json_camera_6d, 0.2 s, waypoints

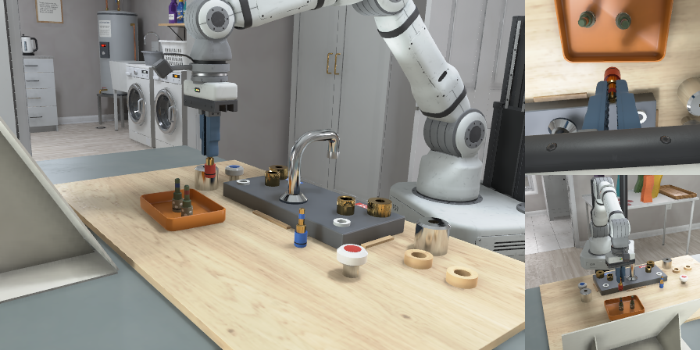R -95 -47 899, -2 97 26, -59 -22 78, 7. Camera 1117, 3 -97 -26
{"arm": {"position": [-0.095, -0.047, 0.899], "rotation": [-0.807, 0.134, -0.575, -0.590, -0.221, 0.776], "gripper": 0.007}}

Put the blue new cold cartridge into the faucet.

{"arm": {"position": [-0.047, -0.047, 0.871], "rotation": [-0.807, 0.137, -0.575, -0.591, -0.217, 0.777], "gripper": 0.000}}
